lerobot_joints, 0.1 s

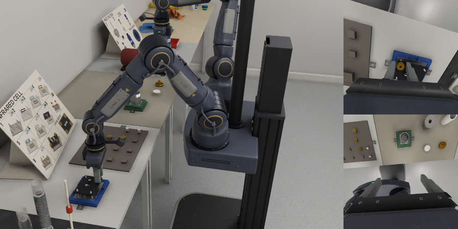R joints -26 -1 -1 105 -18 85 28, 329 -174 314, 0 0 -100, 0 -100 0, 110. L joints 17 31 -15 99 -15 42 -9, 427 415 47, 0 0 -100, -16 99 0, 28. Torso joints 481. Base. Camera -25 1389 900, 17 -85 -50, -98 -20 1
{"right_j1.pos": -25.9, "right_j2.pos": -1.3, "right_j3.pos": -0.8, "right_j4.pos": 104.9, "right_j5.pos": -18.2, "right_j6.pos": 85.5, "right_j7.pos": 28.1, "right_grip.pos": 100, "left_j1.pos": 16.8, "left_j2.pos": 30.8, "left_j3.pos": -14.6, "left_j4.pos": 98.9, "left_j5.pos": -15.1, "left_j6.pos": 42.0, "left_j7.pos": -9.2, "left_grip.pos": 26, "t1.pos": 481.3, "forward.pos": 0.0, "left.pos": 0.0, "turn_left.pos": 0.0}

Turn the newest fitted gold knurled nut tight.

{"right_j1.pos": -25.9, "right_j2.pos": -1.3, "right_j3.pos": -0.8, "right_j4.pos": 104.9, "right_j5.pos": -18.2, "right_j6.pos": 85.4, "right_j7.pos": 28.0, "right_grip.pos": 100, "left_j1.pos": 11.3, "left_j2.pos": 31.8, "left_j3.pos": -22.0, "left_j4.pos": 98.8, "left_j5.pos": -9.1, "left_j6.pos": 41.5, "left_j7.pos": 16.3, "left_grip.pos": 26, "t1.pos": 481.3, "forward.pos": 0.0, "left.pos": 0.0, "turn_left.pos": 0.0}
